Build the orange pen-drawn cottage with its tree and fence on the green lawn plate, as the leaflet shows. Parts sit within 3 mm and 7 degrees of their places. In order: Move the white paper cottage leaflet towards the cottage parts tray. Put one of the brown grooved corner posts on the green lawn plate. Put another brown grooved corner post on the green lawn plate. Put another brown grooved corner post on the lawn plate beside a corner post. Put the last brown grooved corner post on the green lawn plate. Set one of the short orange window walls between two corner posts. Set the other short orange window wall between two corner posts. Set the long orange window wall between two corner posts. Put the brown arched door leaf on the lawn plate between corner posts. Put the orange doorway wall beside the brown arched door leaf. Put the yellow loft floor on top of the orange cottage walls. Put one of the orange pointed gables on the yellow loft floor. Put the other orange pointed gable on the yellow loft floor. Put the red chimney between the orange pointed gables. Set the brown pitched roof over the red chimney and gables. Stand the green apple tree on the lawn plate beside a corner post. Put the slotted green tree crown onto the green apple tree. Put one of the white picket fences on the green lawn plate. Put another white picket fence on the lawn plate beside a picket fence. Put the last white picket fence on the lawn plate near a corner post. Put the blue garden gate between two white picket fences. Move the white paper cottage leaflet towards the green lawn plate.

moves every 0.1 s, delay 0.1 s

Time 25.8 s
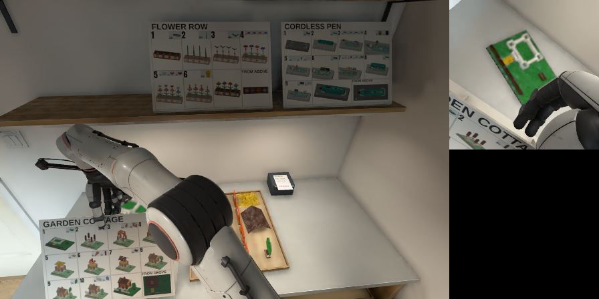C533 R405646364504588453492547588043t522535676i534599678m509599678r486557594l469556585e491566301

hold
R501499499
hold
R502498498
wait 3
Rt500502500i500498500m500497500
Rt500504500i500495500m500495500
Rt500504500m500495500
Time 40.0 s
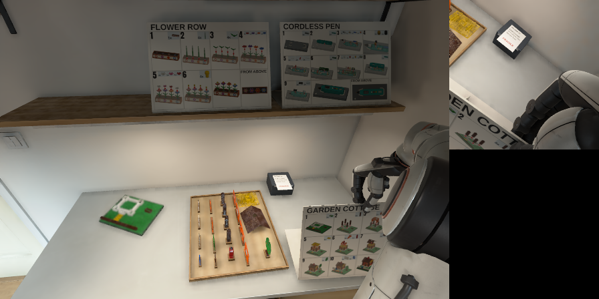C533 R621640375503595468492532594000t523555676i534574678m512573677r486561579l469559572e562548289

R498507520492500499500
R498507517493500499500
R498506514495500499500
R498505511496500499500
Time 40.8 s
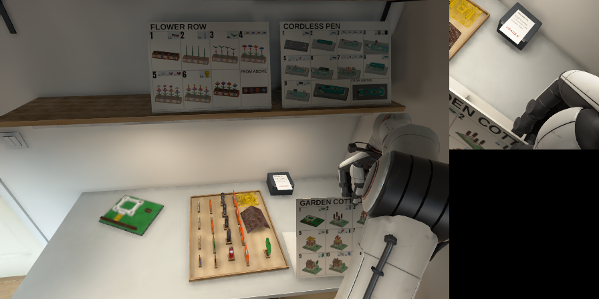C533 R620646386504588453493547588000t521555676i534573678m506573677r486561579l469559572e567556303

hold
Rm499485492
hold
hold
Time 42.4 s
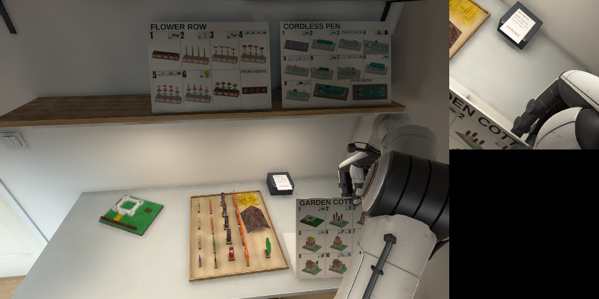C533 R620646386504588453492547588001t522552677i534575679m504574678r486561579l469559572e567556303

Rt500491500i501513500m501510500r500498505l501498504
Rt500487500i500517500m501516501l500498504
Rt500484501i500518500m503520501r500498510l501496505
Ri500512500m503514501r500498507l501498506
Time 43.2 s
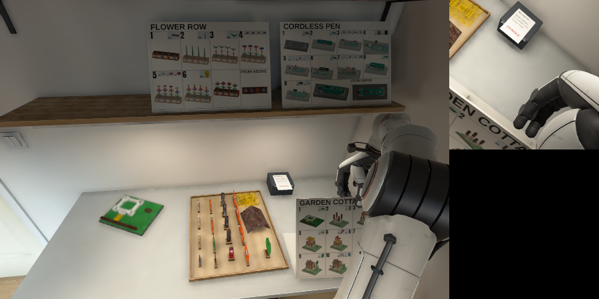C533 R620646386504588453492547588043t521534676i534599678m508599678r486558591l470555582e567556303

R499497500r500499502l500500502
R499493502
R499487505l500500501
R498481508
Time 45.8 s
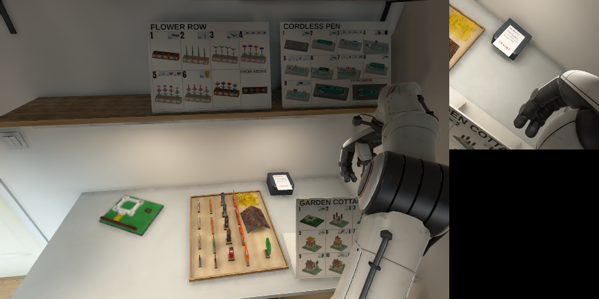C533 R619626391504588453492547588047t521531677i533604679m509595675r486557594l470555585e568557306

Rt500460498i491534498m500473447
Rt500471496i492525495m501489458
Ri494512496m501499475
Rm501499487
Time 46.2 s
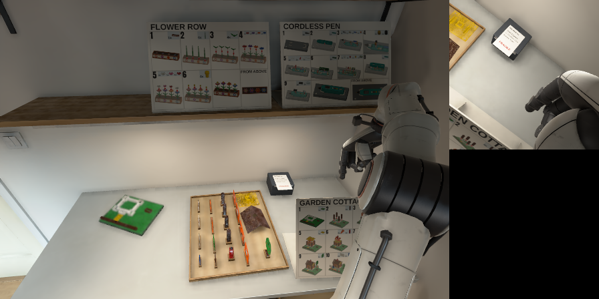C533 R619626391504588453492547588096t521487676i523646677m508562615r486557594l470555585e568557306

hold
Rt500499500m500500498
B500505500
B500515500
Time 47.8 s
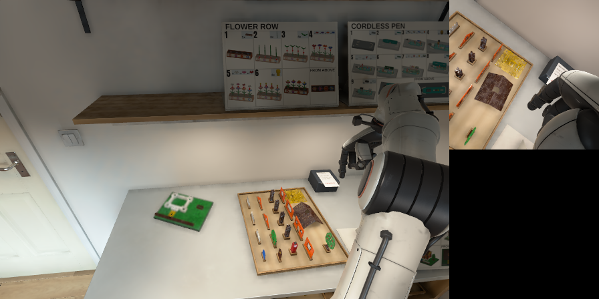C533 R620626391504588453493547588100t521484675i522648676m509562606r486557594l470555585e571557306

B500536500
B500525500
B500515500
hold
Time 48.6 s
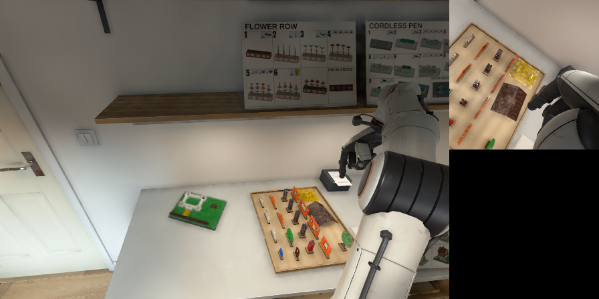C533 R619626391504588453492547588100t521484675i522648676m509562606r486557594l470555585e568557306

hold
hold
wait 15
R497500500501501499500t500503501i499495502
R495503501501503499500t500509501i499486502
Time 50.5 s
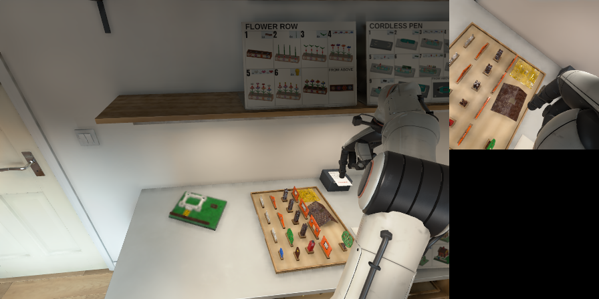C533 R619626391504588453493547588099t521484675i522648676m509562606r486557594l470555585e568557306

R491505502502506499500t500514501i500482501
R489507504503509498500t500512500i500488500
R486509506504512497500t500511500i500491500
R485510506504514497500t500512500i500489500
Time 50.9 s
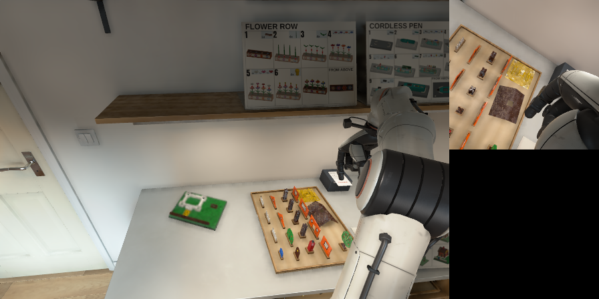C533 R615630393500590456506544590073t521501677i521629678m509562606r486557594l470555585e564554303

R485510506505515496500t500513500i500488500
R487509506505514496500t500512500i500489500
R487509505505514496500t500510500i500488490
R488509505505514496500t500509496i500488485
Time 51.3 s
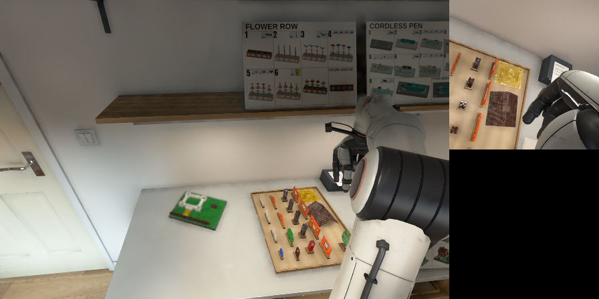C533 R609635397496592462529538588049t521516677i521612676m509562606r486557594l470555585e559551299

R488509505505515496500t500509490i502489481
R489508505505515496500t501510482i502490488
R489508505505515496500t501506487i502490494
R489508505504514497500t500504490i501492499
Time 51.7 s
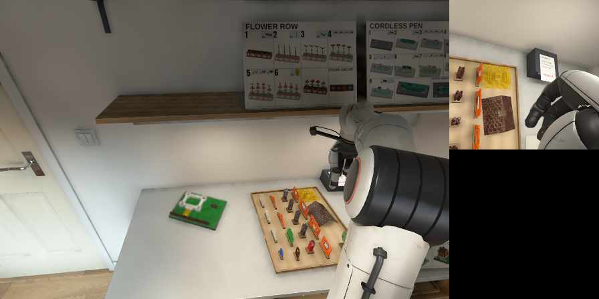C533 R604639400493595470551529581029t523529660i524597657m509562606r486557594l470555585e555549296

R490508505504514497500t501508494
R490508506504514496500t502511496
R489508506504514496500t500499502i500499499
R490508506505515496500t500498502i501496499m500500498r500500498l501501499
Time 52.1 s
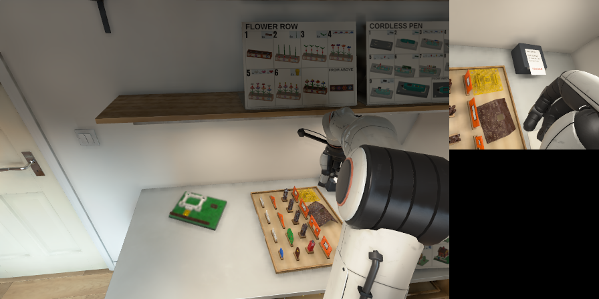C533 R599643403492597477569522569019t524537656i524593657m509562606r486557594l470555585e552548296

R490509506505515496500t500501499i500499500m501500500r499500500l501500500
R490509506504514497500t500498499m500500501r499500500
R489510507504515497500t500504497i500498499m500500499r500500499l500500499
R490510507504515496500t501505499i500501500m499500500r501500500l500501500
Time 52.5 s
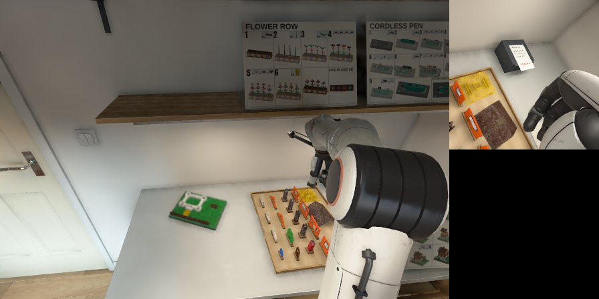C533 R596647406492599485582515555021t523535656i524591657m509562605r485557594l470555585e550548298

R490510507504514496500t501505498i500499499l500500499
R490510508504514497500t501505499i501497499m500500498r500501498l500500498
R489511509504515497500t501506498i501494498m500500495r500500496l501500496
R489512510504515497500r500500496
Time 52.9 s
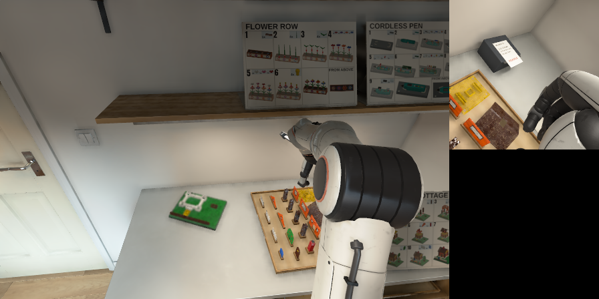C533 R591653411495600494594506533011t524543654i525588655m509562602r486557591l470556582e547551304

R489513513504514496500t500499501i499504501m500500503r500500503l500500502
R489515515503513496500m500500503r500500503l500500503
R489520521502510498500m500500503
R489524527502506499500m500500502r500500501l500500502
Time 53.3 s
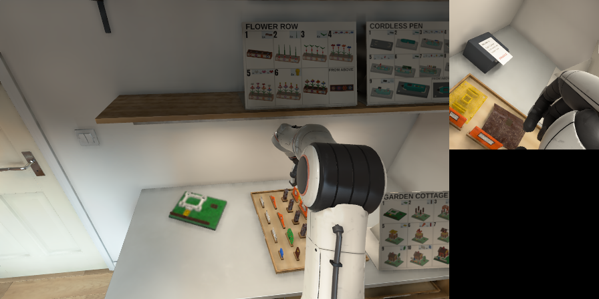C533 R586660419500600499599500514013t524542655i525592656m509561604r486557593l470556584e545557314

R491526532l500500501
R494526535
R496526535
R496527533
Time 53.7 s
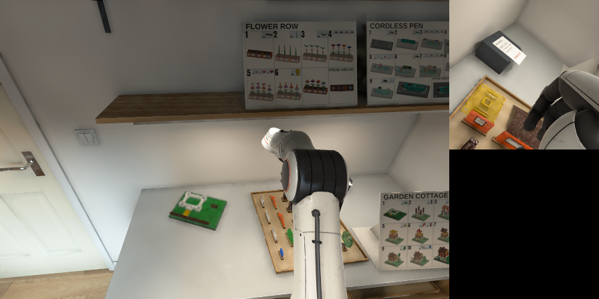C533 R584670432500600499599500511014t524541655i525592656m509561605r486557593l470556585e544567325

R496525527
R498522519
R499516511
R500510504
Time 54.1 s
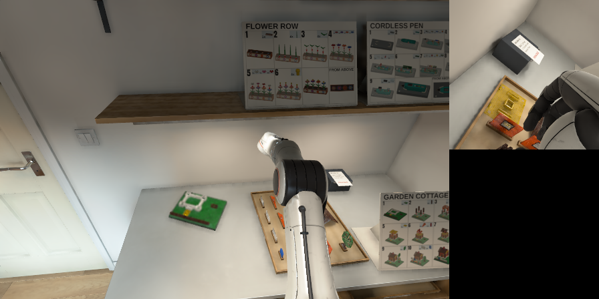C533 R582681443500600499599500512014t524541655i525592656m509561605r486557594l470556585e544581336

R500504500
hold
hold
hold
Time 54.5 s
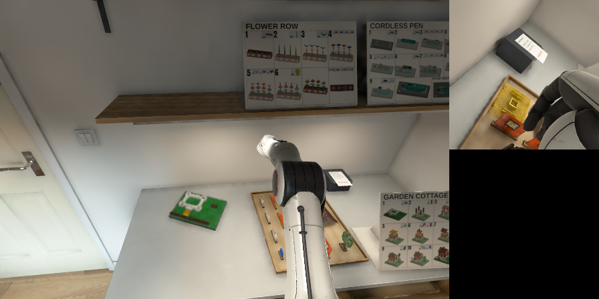C533 R582683443500600500599500512014t524541655i525592656m509561605r486557594l470556585e544583337

hold
R501499499
R501499500
hold
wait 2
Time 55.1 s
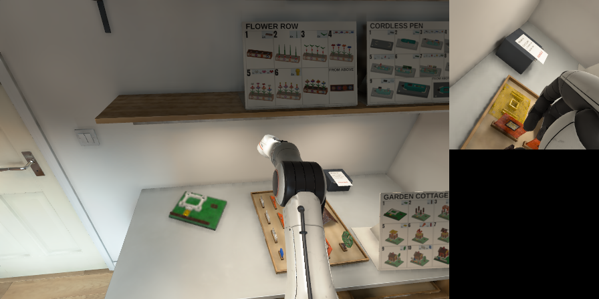C533 R582683444500600500599500512014t524541655i525592656m509561605r486557593l470556585e544583337

R500501498
R499505497
R499511496
R499516496
R499519497
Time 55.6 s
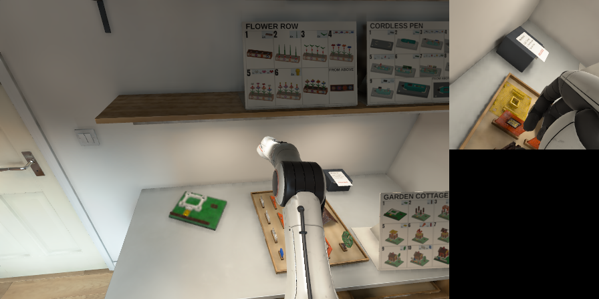C533 R582687443500600500599500512014t524541655i525592656m509561605r486557593l470556585e544584338

R499518499
R500514499
R500507499
R500503499
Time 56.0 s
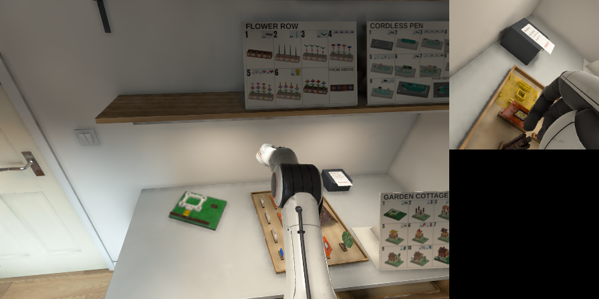C533 R582694443500600500599500512014t524541655i525592656m509561605r486557593l470556585e544586339

R500500499
hold
hold
Rt500505500i500495500
hold
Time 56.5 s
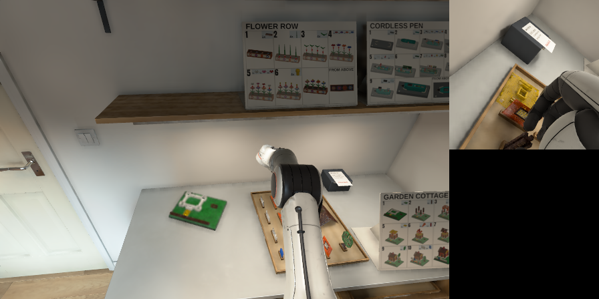C533 R582695443500600500599500512014t524542655i525592656m509561605r486557593l470556585e544587340

hold
Rt500502500i501495500
Ri501495500
Rt500502500i501495500
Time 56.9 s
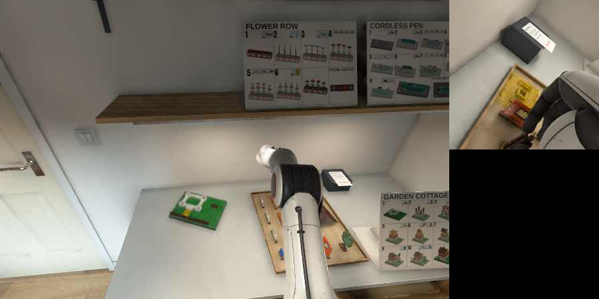C533 R582695443500600500599500512007t525546655i525587657m509561605r486557593l470556585e544587339

Rt500503500i500495500
Rt500504500i500495500
Rt500500499i500499499
Rt501503498i501497497m500501498r499500498l501500498
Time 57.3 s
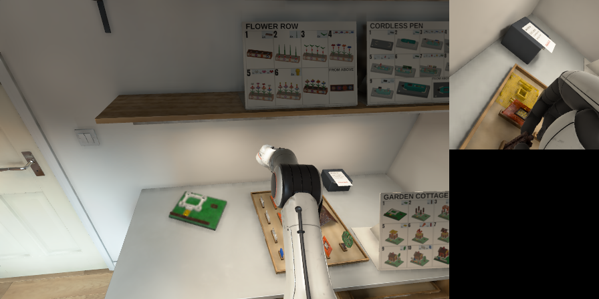C533 R582695443500600500599500512002t524548655i525582658m509561605r486557594l470556585e544587339

Rt501505497i501494496m500499495r500500496l501501496
Rt501506497m500500495r500500496
Rt500507498i501493498m500500495r500500496l501501496
Rm500500495r500500496l501501497
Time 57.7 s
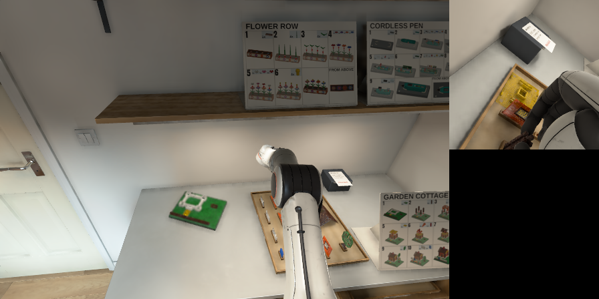C533 R582695443500600500599500512001t525549654i526581656m509561600r486557590l470557581e544587339

R500497499m500500496r500500496l501501497
R500493499t501507497m500500496r500501496l500501497
R499485499m500500496r500501496l500500497
R498476499500499500500m500500496r499501496l500501497
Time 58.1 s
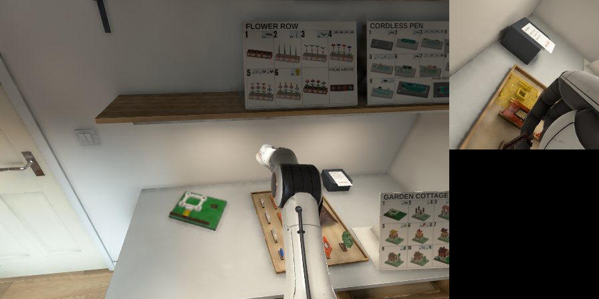C533 R582693442500600500599500512001t524549654i526581657m509562595r486557585l470558576e544585339

R493470499500496500500m500501496r499501497l500501497
R485467500500494500500
R474471501500493500500i501493496m500502498r500502498l500501498
R463477501500492500500
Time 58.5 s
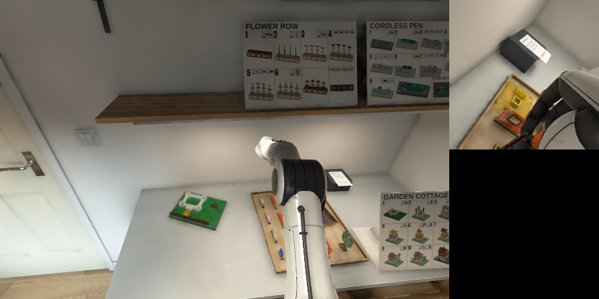C533 R578682443500600501599500517001t524549654i526581657m509562590r486558581l469559573e542579335

R455486501500490499500
R450493502500489499500r499502499
R447498503500488500500
R447501502500487500500
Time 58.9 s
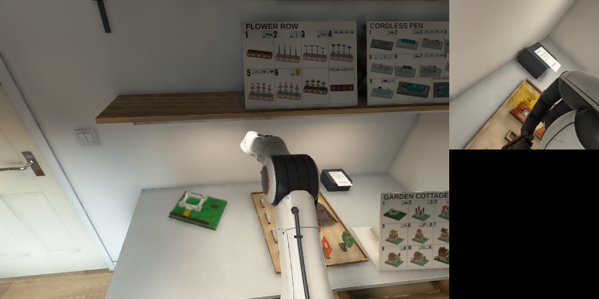C533 R557675444502600501594498534002t524549654i526581656m509564589r486561579l469560572e533574331

R448502502500486500500
R448502502500486501500
R448503502500486501500
R447503503500485500500
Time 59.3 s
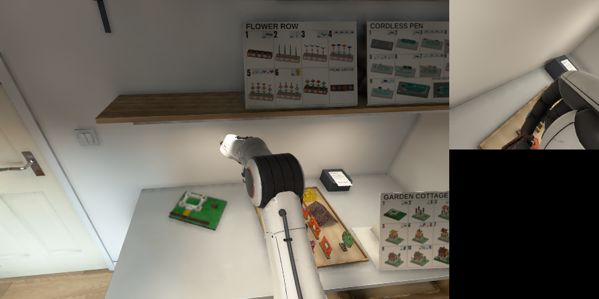C533 R536677445502600501586498550002t524549654i526581656m509564589r485561579l469560572e527573329

R447503503501485500500
R447502502501485501500
R448502502500485501500
R449502503500486501500
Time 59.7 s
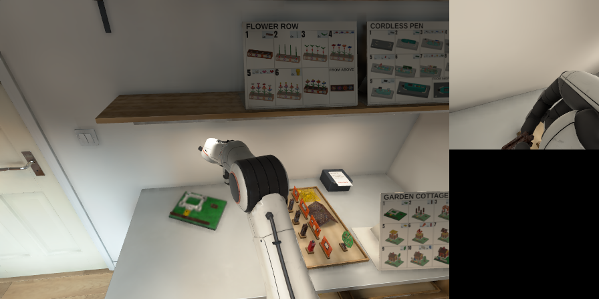C533 R513678446503600501573497569002t524549654i526581656m509564589r485561579l469560572e519574328

R447503503501486501500
R448503502501486501500
R447502502501486501500
R449503502501488500500
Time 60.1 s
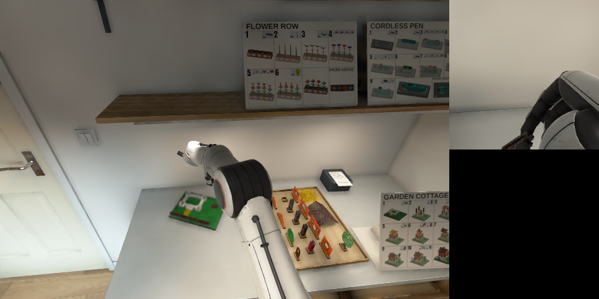C533 R487680448503600502554497584002t524549654i526581656m509564589r485561579l469560572e509579328

R450503502501489501500
R451504502500490501500
R458505502500491501500
R467509502501493501500
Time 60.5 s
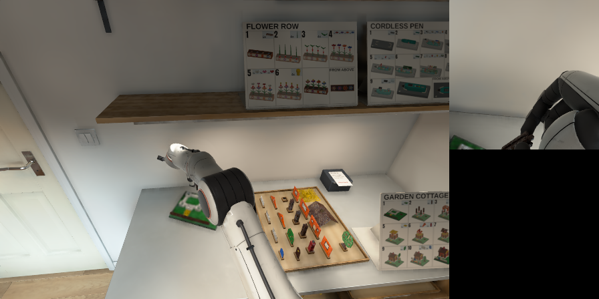C533 R464682449503600502540497592002t524549654i526581656m509564589r485561579l469560572e501587330

R481511501501496501500
R491510500501498501500
R498506500
hold
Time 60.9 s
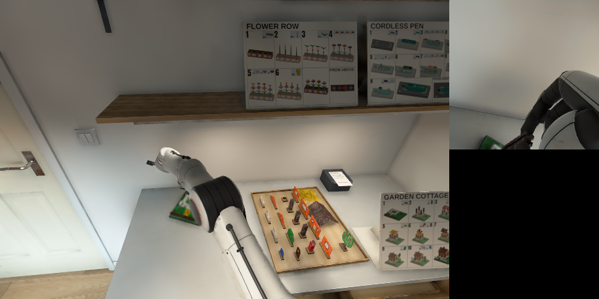C533 R456687450503600503534496594002t524549654i526581656m509564589r485561579l469560572e499591331

R502499500500499501500
hold
R501499499
hold
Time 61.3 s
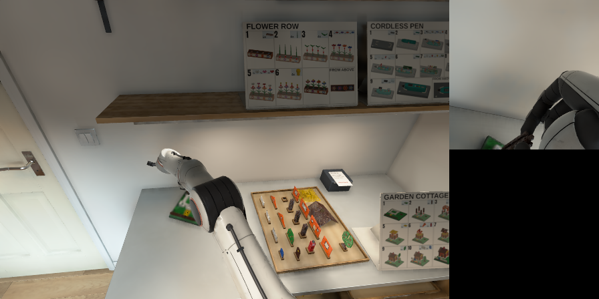C533 R456687450502600503534497594002t524549654i526581656m509564589r485561579l469560572e499591331

R499500498
R499500498500500501500
R498500499
R499500499501500501500
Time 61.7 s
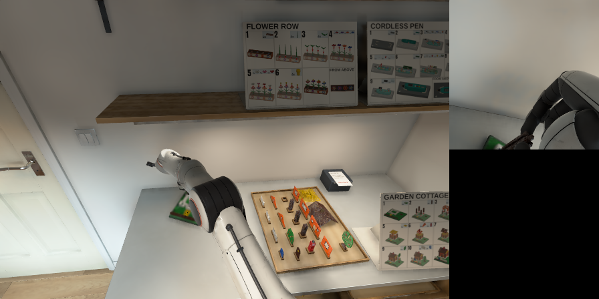C533 R455688450501600503534497594002t524549654i526581656m509564589r485561579l469560572e499591331

R500501499
R502501499
R503501500
R503502500
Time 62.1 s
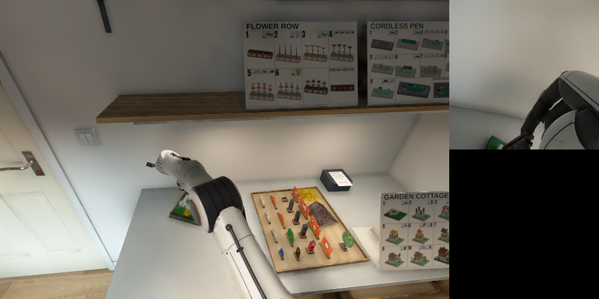C533 R455688450501600503534496594002t524549654i526581656m509564589r485561579l469560572e499591331

R502501500
R502501500
R502501500
R502502499
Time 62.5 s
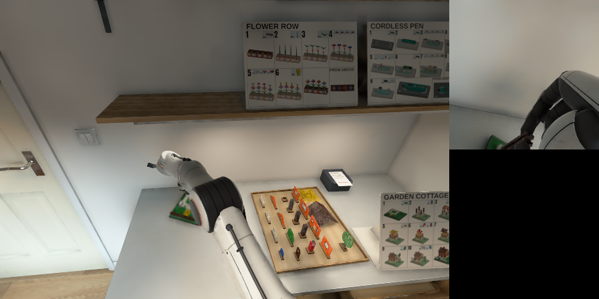C533 R456690450501600503534497594002t524549654i526581656m509564589r485561579l469560572e499592331

R501503499
R500503499
R500503499
R501503498
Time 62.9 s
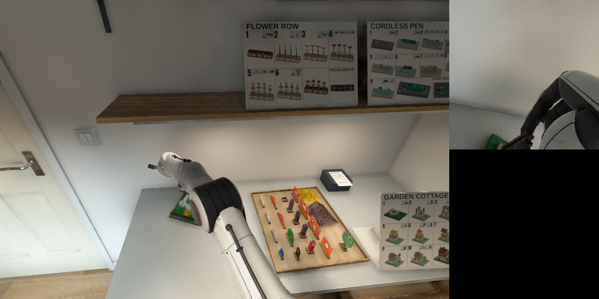C533 R455692450501600503534497594002t524549654i526581656m509564589r485561579l469560572e498593331

R501504498
R501503499
hold
hold
